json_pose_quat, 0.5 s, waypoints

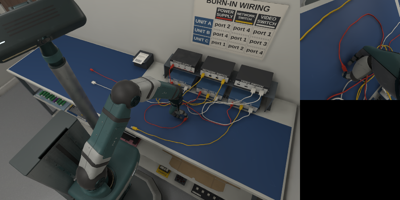R 214 525 885, 61 23 -75, -76 -7 -64, 16, tips 15 25 124, 16 67 125, 7 43 71. Base. Camera 423 -40 1819, -38 49 -78, 86 50 -10
{"arm": {"position": [0.214, 0.525, 0.885], "rotation": [0.307, -0.713, 0.608, -0.169], "gripper": 0.016, "thumb": [0.015, 0.025, 0.124], "index": [0.016, 0.067, 0.125], "middle": [0.007, 0.043, 0.071]}, "base": [0.000, 0.000, 0.000]}

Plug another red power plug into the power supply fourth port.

{"arm": {"position": [0.235, 0.524, 0.947], "rotation": [0.301, -0.592, 0.727, -0.174], "thumb": [0.015, 0.024, 0.125], "index": [0.015, 0.069, 0.125], "middle": [0.007, 0.043, 0.074]}}
